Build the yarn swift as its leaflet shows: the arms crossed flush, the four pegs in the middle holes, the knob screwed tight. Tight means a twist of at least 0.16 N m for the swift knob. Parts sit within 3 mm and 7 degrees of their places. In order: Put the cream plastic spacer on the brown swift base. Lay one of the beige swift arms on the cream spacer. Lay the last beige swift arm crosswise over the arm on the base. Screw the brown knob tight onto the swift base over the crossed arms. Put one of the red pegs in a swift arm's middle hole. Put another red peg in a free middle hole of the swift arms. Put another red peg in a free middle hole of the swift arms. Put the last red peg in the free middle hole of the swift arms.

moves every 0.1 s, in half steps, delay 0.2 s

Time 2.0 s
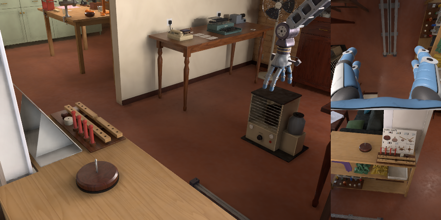C527 R634637588500600500422500437126t518426647i518574647m482574647r482426647e673511530

hold
B502500500
B506500500
B512500500
B519501500
B526501500
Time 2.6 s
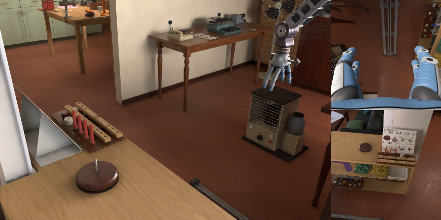C527 R632636590500600500422500437126t518426647i518574647m482574647r482426647e671510532

B531500500
B537500500
B542501500
B547501500
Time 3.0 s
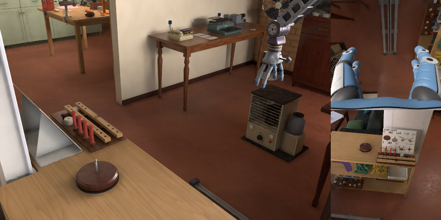C527 R624636600500600500422500437126t518426647i518574647m482574647r482426647e663510542

B551501500
B556501499
B560501500
B564502500
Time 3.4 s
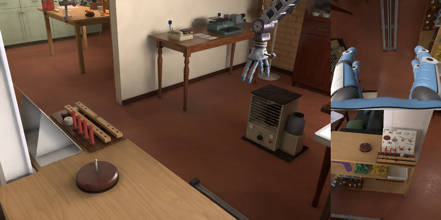C527 R610636617500600500422500437126t518426647i518574647m482574647r482426647e649510559

B566502500
B569501499
B571501500
B572502500
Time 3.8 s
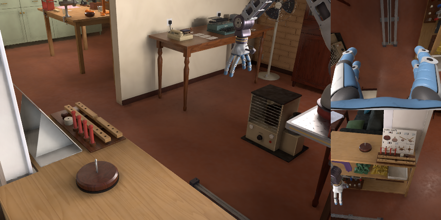C527 R592636639500600500422500437126t518426647i518574647m482574647r482426647e630510581

B573502500
B574501500
B574501500
B572502499
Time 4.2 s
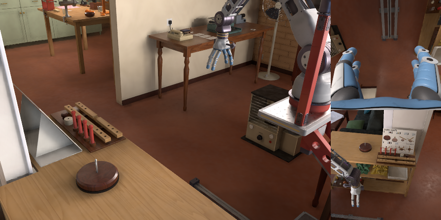C527 R571637663500600500422500437126t518426647i518574647m482574647r482426647e610510605

B571502499
B569501500
B567501500
B564502500
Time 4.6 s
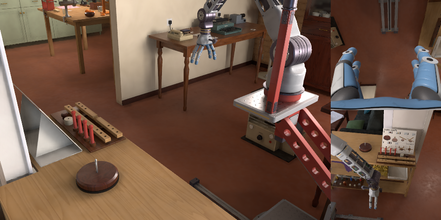C527 R552637687500600500422500437126t518426647i518574647m482574647r482426647e590511629

B561502500
B558501500
B553501500
B548501500
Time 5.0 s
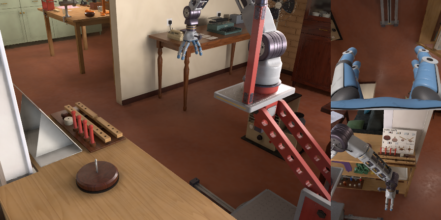C527 R534637708500600500422500437126t518426647i518574647m482574647r482426647e573511650

B543501500
B538501499
B533501500
B527500500
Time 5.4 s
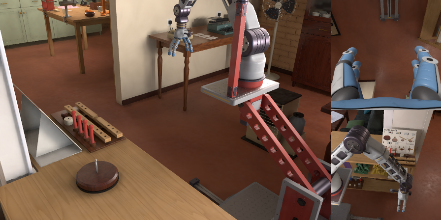C527 R522637723500600500422500437126t518426647i518574647m482574647r482426647e561511665

B521500500
B514501500
B508500500
B503500501
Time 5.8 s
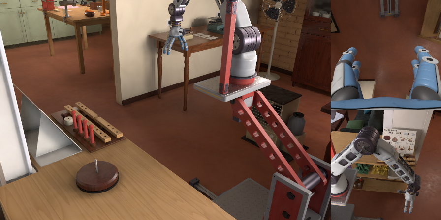C527 R516637730500600500422500437126t518426647i518574647m482574647r482426647e555511672

B503500507
B505500517
B509500527
B512500537
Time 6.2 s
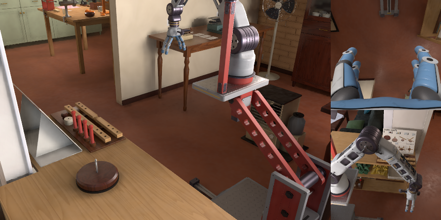C527 R512637729500600500424500436126t518426647i518574647m482574647r482426647e551511672

B516500546
B519499554
B521498561
B523497567
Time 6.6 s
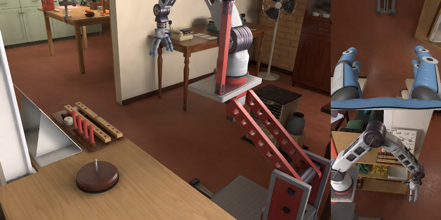C527 R487637717500600500433500426126t518426647i518574647m482574647r482426647e535511666

B524495573
B526494577
B527493579
B527490580
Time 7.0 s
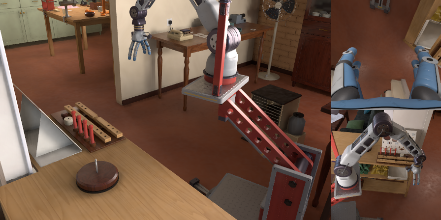C527 R454636693500600500450500413126t518426647i518574647m482574647r482426647e511511653

B526488580
B525487579
B523487577
B521486573
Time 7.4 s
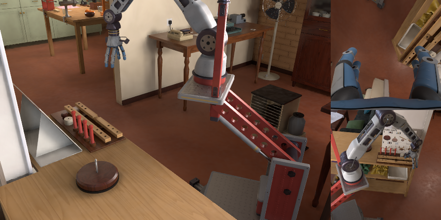C527 R424637660500600500473500404126t518426647i518574647m482574647r482426647e489511635

B518486568
B516486562
B514487555
B511489546
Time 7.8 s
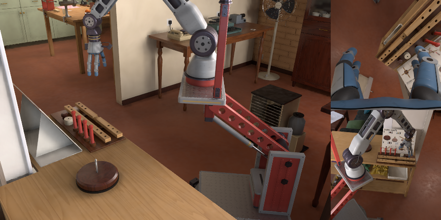C527 R408637629500600500493500400126t518426647i518574647m482574647r482426647e477511618

B508491538
B506493528
B504496519
hold
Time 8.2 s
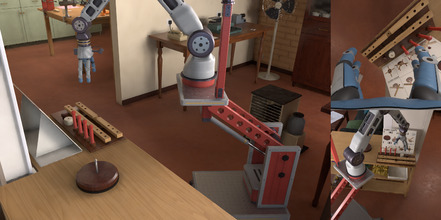C527 R403637610500600500505500400126t518426647i518574647m482574647r482426647e472511607

hold
hold
hold
hold
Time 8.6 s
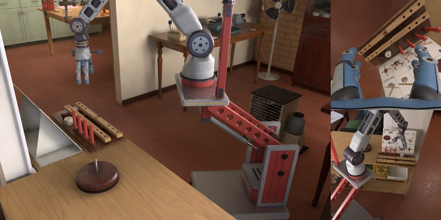C527 R402637608500600500506500400126t518426647i518574647m482574647r482426647e472511606

R498502480500508500500t500503500i500498500m500498500r500503500
R497506455500516500500t500506500i500494500m500494500r500506500
R495516431500524500500t500509500i500491500m500491500r500509500
R495526419500530500500t500510500i500490500m500490500r500510500
R488534424500532500500t500509500i500489500m500489500r500510500
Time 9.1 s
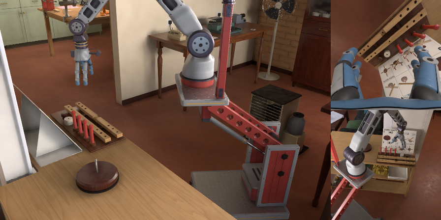C527 R402638601500600500498500400123t518431647i518569647m482569647r482431647e471512602

R480538442500534500500t500507500i500489500m500489500r500511500
R469544467500534500500t500505500i500489500m500489500r500511500
R461548490500534500500t500505500i500489500m500489500r500511500
R455554511498534502500t500506500i500489500m500489500r500511500
